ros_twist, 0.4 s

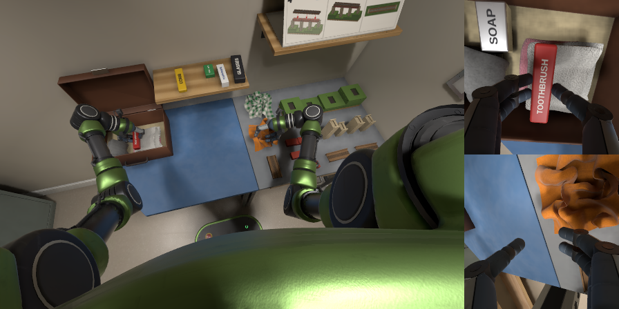R 489 -257 102, 13 48 -87, -22 -84 -50, 46, tips 0 -32 145, 12 31 147, -12 31 147. L 625 320 100, 14 0 -99, 0 -100 0, 24, tips 0 21 145, 12 -20 146, -12 -20 146. Base. Camera 93 -14 879, 40 -10 -91, -24 -97 0

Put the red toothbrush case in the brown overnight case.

right_twist: {linear: {x: 0.000, y: 0.000, z: 0.000}, angular: {x: 0.00, y: 0.00, z: 0.00}}
right_gripper: {position: 0.047}
right_thumb: {thumb_x: 0.000, thumb_y: 0.000, thumb_z: 0.000}
right_index: {index_x: 0.000, index_y: 0.000, index_z: 0.000}
right_middle: {middle_x: 0.000, middle_y: 0.000, middle_z: 0.000}
left_twist: {linear: {x: -0.001, y: 0.001, z: -0.015}, angular: {x: 0.00, y: 0.02, z: 0.00}}
left_gripper: {position: 0.009}
left_thumb: {thumb_x: 0.000, thumb_y: 0.000, thumb_z: 0.000}
left_index: {index_x: 0.000, index_y: 0.000, index_z: 0.000}
left_middle: {middle_x: 0.000, middle_y: 0.000, middle_z: 0.000}
cmd_vel: {linear: {x: 0.000, y: 0.000}, angular: {z: 0.000}}
